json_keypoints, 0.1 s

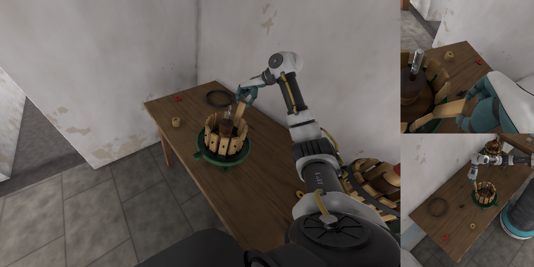R 525 -476 234, 1 6 -100, 87 49 4, 17, tips 15 23 125, 15 67 126, 7 44 71, -10 40 63, -22 39 57. Base. Head -26 43. Camera 95 -42 632, 61 -32 -72, -44 -90 2
{"arm": {"points": [524.0, -483.6, 353.9, 508.7, -485.2, 233.5, 541.3, -466.9, 234.9], "thumb": [14.8, 22.8, 124.6], "index": [14.6, 66.8, 126.0], "middle": [6.7, 43.6, 71.1], "ring": [-10.1, 40.2, 62.8], "little": [-21.6, 39.4, 56.8]}, "base": [0.0, 0.0, 0.000], "head": [-0.453, 0.751]}

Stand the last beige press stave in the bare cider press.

{"arm": {"points": [522.0, -478.9, 348.4, 508.9, -468.6, 229.0, 529.4, -459.7, 229.7], "thumb": [15.4, 26.6, 123.6], "index": [14.8, 63.5, 125.4], "middle": [6.6, 43.6, 71.1], "ring": [-10.3, 40.6, 63.2], "little": [-21.0, 39.5, 57.1]}, "base": [0.0, -0.1, 0.000], "head": [-0.452, 0.752]}
